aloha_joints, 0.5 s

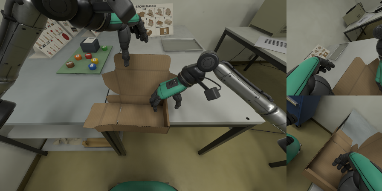R joints 59 44 -43 115 84 -87 -34, 446 -95 825, -1 -9 -100, 0 100 -9, 71, tips 14 3 124, 22 89 126, 4 89 125, -13 85 122, -28 87 110. L joints 81 36 -43 123 52 -83 36, 522 22 1031, 29 -18 -94, -79 50 -34, 94, tips 15 8 124, 21 -101 126, 4 -102 126, -13 -102 122, -28 -101 104. Torso joints 151. Base. Head 0 34. Camera 194 0 1186, 66 0 -75, 0 -100 0
[1.411, 0.620, -0.746, 2.155, 0.914, -1.456, 0.633, 0.98, 0.015, 0.008, 0.124, 0.021, -0.101, 0.126, 0.004, -0.102, 0.126, -0.013, -0.102, 0.122, -0.028, -0.101, 0.104, 1.032, 0.765, -0.744, 2.008, 1.464, -1.514, -0.585, 0.73, 0.014, 0.003, 0.124, 0.022, 0.089, 0.126, 0.004, 0.089, 0.125, -0.013, 0.085, 0.122, -0.028, 0.087, 0.110, 0.151, 0.000, 0.000, 0.000, -0.002, 0.601]

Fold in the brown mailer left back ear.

[1.005, 1.062, -0.357, 2.147, 1.516, -1.038, -0.064, 1.00, 0.015, 0.012, 0.124, 0.021, -0.106, 0.125, 0.004, -0.106, 0.126, -0.013, -0.107, 0.122, -0.028, -0.104, 0.103, 1.003, 0.688, -0.774, 2.038, 1.367, -1.416, -0.439, 0.74, 0.015, 0.003, 0.124, 0.021, 0.089, 0.125, 0.004, 0.089, 0.125, -0.013, 0.090, 0.121, -0.028, 0.092, 0.109, 0.152, 0.000, 0.000, 0.000, -0.002, 0.602]
